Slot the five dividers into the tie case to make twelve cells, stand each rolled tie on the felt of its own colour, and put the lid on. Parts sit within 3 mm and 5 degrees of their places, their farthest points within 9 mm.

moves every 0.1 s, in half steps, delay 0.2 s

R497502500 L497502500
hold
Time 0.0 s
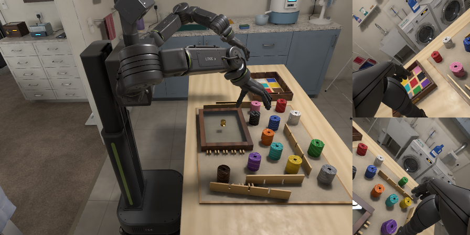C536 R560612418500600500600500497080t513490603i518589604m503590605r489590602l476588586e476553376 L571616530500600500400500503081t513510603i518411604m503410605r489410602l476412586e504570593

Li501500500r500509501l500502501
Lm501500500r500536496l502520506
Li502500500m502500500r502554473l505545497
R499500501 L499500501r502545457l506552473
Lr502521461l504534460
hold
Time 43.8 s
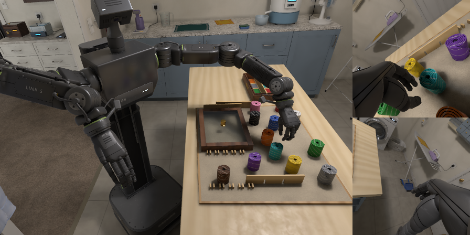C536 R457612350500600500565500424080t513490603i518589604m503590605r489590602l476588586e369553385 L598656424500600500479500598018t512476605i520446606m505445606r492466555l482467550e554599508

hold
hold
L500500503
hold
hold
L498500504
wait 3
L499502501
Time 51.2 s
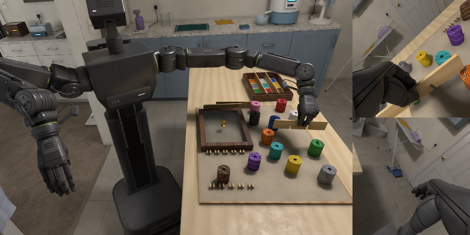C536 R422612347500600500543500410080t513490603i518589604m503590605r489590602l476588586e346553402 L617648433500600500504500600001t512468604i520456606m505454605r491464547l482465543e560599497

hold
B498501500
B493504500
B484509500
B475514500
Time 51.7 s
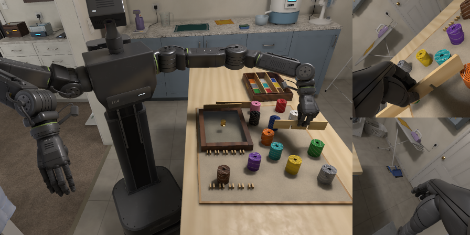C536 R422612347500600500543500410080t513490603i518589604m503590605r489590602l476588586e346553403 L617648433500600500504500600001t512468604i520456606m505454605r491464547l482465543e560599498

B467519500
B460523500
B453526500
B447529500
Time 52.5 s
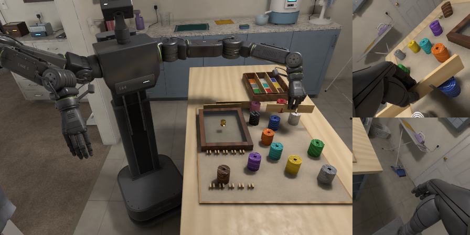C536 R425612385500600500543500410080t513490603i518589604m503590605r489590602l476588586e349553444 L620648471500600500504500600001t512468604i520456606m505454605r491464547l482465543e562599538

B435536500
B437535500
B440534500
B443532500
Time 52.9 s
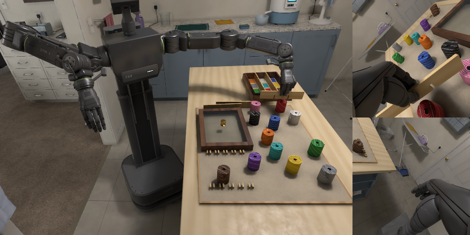C536 R426612411500600500543500410080t513490603i518589604m503590605r489590602l476588586e350553466 L621648497500600500504500600001t512468604i520456606m505454605r491464547l482465543e564599561

B448529500
B454526501
B461522501
B467518500
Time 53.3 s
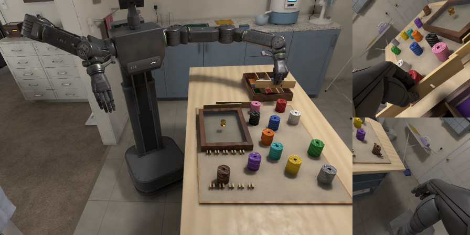C536 R428612441500600500543500410080t513490603i518589604m503590605r489590602l476588586e353553498 L623648527500600500504500600001t512468604i520456606m505454605r491464547l482465543e566599593

B475514499
B484509500
Lt502489496
L499502496
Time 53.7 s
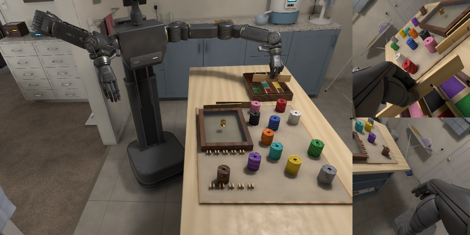C536 R429612455500600500543500410080t513490603i518589604m503590605r489590602l476588586e353553511 L624648542500600500504500600001t512468604i520456606m505454605r491464547l482465543e567599605

hold
hold
hold
hold
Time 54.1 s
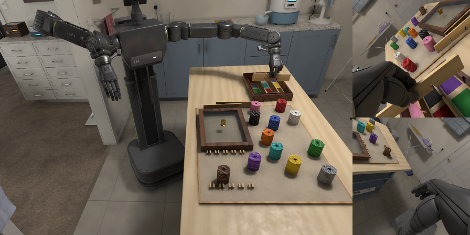C536 R429613455500600500543500410080t513490603i518589604m503590605r489590602l476588586e353553511 L624648542500600500504500600001t512468604i520455606m505454605r491464547l482465543e567599606

hold
hold
hold
hold
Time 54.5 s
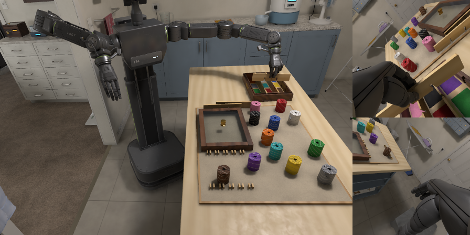C536 R429612456500600500543500410080t513490603i518589604m503590605r489590602l476588586e353553511 L624648542500600500504500600001t512468604i520455606m505454605r491464547l482465543e567599606

L500512506499496499500
L503526509497494500500
L504538510496492498500
L505544512496490498500
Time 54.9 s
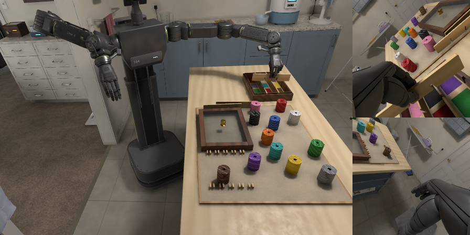C536 R429612456500600500543500410080t513490603i518589604m503590605r489590602l476588586e353553511 L624648542500600500503500600001t512468604i520455606m505454605r491464547l482465543e567599606

L504542510496490498500
L503538509496492498500
L501526507497494500500
hold
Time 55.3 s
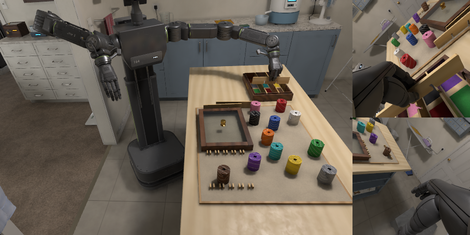C536 R429612456500600500543500410080t513490603i518589604m503590605r489590602l476588586e353553511 L625655544501600498498502600001t512468604i520455606m505454605r491464547l482465543e566602608

hold
L499502501
hold
hold
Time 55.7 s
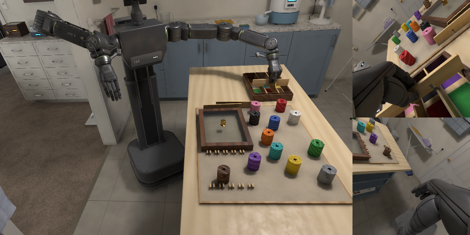C536 R429612456500600500543500410080t513490603i518589604m503590605r489590602l476588586e353553511 L626657544501600497496503600001t512468604i520455606m505454605r491464547l482465543e566602609

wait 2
L497502500
L497504500500500497500
L497506500
L497506500
L497506500
L499506501
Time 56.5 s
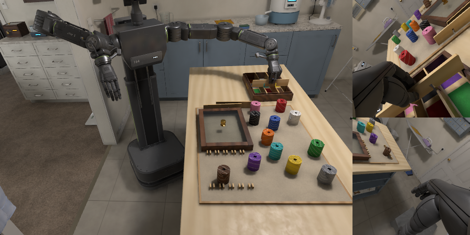C536 R429612456500600500543500410080t513490603i518589604m503590605r489590602l476588586e353553511 L626658544502600497496503600001t512468604i520455606m505454605r491464547l482465543e566602609

L499508501
L499508501
L499510501
L499510501
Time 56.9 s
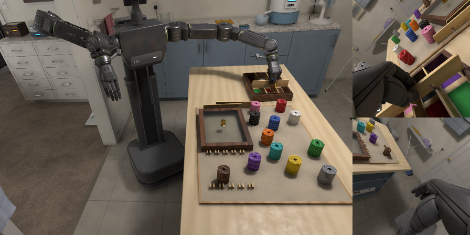C536 R429612456500600500543500410080t513490603i518589604m503590605r489590602l476588586e353553511 L625659544502600497496503600001t512468604i520455606m505454605r491464547l482465543e566603609

hold
hold
hold
hold
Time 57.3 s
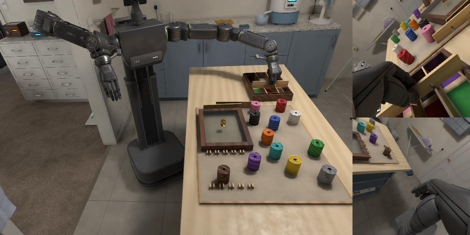C536 R429612456500600500543500410080t513490603i518589604m503590605r489590602l476588586e353553511 L626660544502600497496503600001t512468604i520455606m505454605r491464547l482465543e566603609

Lt504482493i497510497m500507497l500500501
Lt505473487i496515494m499512494
L497502503t505471484i496517492m499514493
L497504503500500497500t505471484i496518491m499515492
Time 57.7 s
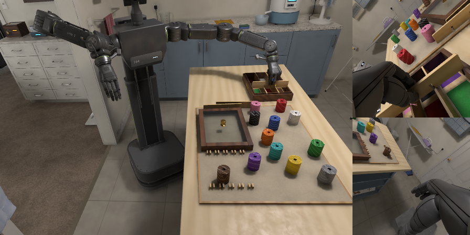C536 R429612456500600500543500410080t513490603i518589604m503590605r489590602l476588586e353553511 L626660544502600497496503600000t512467604i520455606m506454605r491464547l482465543e566603608

L497506503t506471484l500500499
L499510501
L499512501i496517492
L499512501
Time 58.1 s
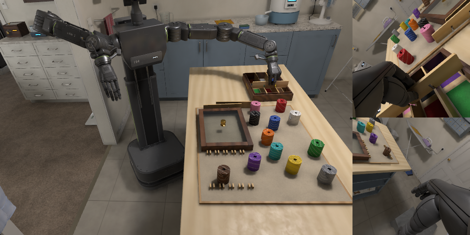C536 R429612456500600500543500410080t513490603i518589604m503590605r489590602l476588586e353553511 L625660544503600497496503600000t512467604i519456606m504454605r491464547l481465543e566603609

L499510501
hold
L499504501
hold
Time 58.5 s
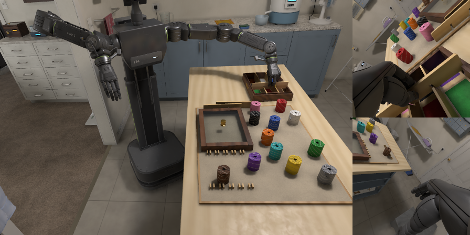C536 R429612456500600500543500410080t513490603i518589604m503590605r489590602l476588586e353553511 L625662544503600497496503600000t512467604i521456606m504454605r491464547l481465543e566604609

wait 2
L498500504497500500500
L498500504494500500500t505471484i494518491
L498502504
L498504504
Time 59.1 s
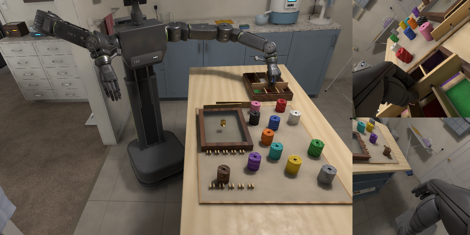C536 R429612456500600500543500410080t513490603i518589604m503590605r489590602l476588586e353553511 L625662544503600497496503600000t512467604i521456606m504454605r491464547l481465543e566604609

L498508504
L499512501
L499514501
L499514501
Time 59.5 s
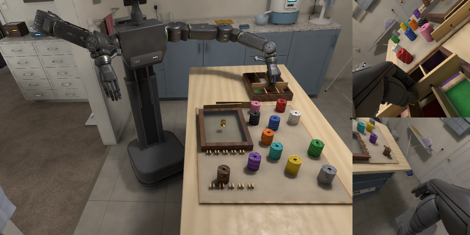C536 R429612456500600500543500410080t513490603i518589604m503590605r489590602l476588586e353553511 L625663544503600495496505600000t512467604i520456606m504454605r491464547l481465543e566604610

L499514501
L499514501
L499516501
L499518501
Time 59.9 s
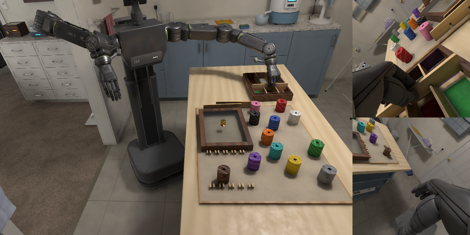C536 R429612456500600500543500410080t513490603i518589604m503590605r489590602l476588586e353553511 L625665544503600495496505600000t512467604i520456606m504454605r491464547l481465543e566605609

L500518503
L500520503
L499518501
L499518501
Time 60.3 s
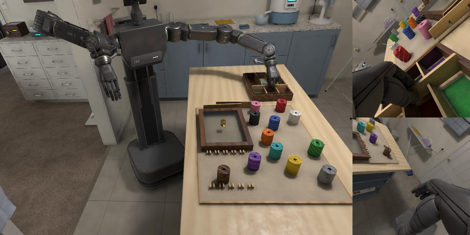C536 R429612456500600500543500410080t513490603i518589604m503590605r489590602l476588586e353553511 L625667544503600495496505600000t512467604i520456606m504454606r491464547l481465543e566606608

L499518501
L499518501
hold
L499510501
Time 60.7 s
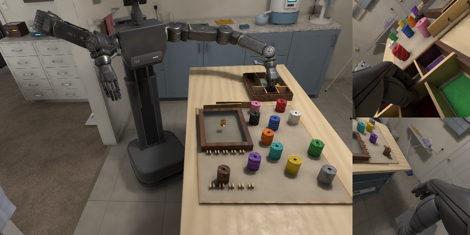C536 R429612456500600500543500410080t513490603i518589604m503590605r489590602l476588586e353553511 L625669544503600495496505600000t512467604i520456606m504454606r491464547l481465543e566608607

hold
L500502500
L499502501
hold
hold
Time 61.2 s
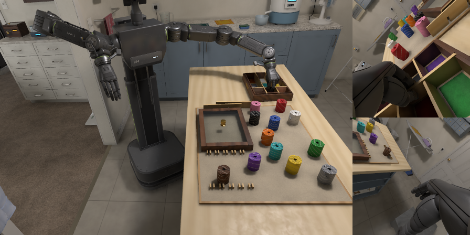C536 R429612456500600500543500410080t513490603i518589604m503590605r489590602l476588586e353553511 L625670544503600495496505600000t512467604i520456606m504454605r491464547l481465543e566608607

Li495519490m500515491
hold
hold
L499494501m498513493
